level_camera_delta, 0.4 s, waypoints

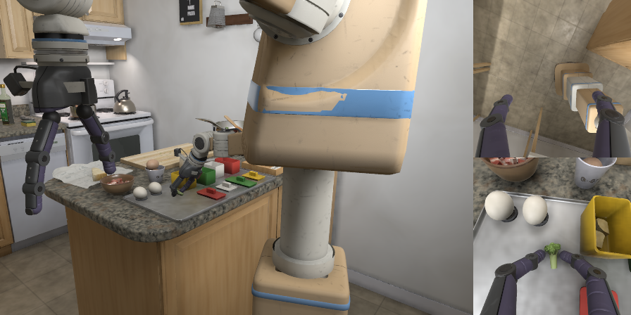R -201 446 1157, -46 84 30, 55 0 84, 22, tips 0 -19 146, 0 20 147. L -209 155 436, 0 100 0, 23 0 97, 126, tips 0 75 146, 0 -74 147. Base. Camera 1376, 0 27 96, 100 -1 0

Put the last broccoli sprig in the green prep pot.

R500501500500500500482t500508497i500488496 L500500500 B500500500
